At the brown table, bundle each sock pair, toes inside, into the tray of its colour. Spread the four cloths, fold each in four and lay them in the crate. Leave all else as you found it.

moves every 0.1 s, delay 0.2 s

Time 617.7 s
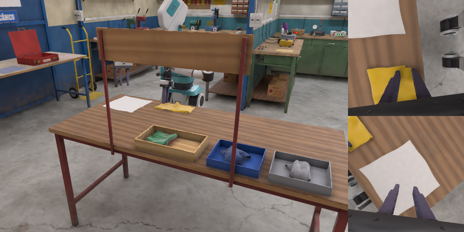C523 R408647748502596474406493468039e383615829 L483678739490599487543517589032e559619721

L499502498
L497502497
L495501495
L494501494
L495501495
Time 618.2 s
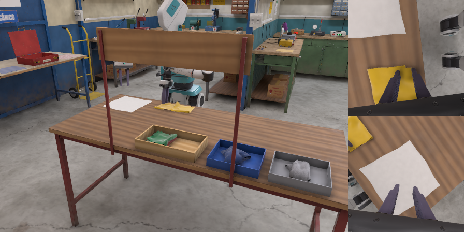C523 R408646748502596474406493468039e383615829 L482678739490599487543517589032e559619721

L495501496
L495501496
L495501495
L495501496
hold
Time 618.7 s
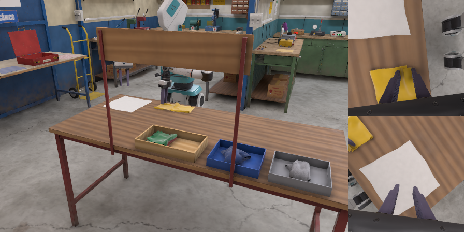C523 R408647748502596474406493468039e383615829 L480678737490599486543517589032e557618721

hold
L500499500500500500500
L500496500
L500491501500500501503
L500485502
L501482502500499500500
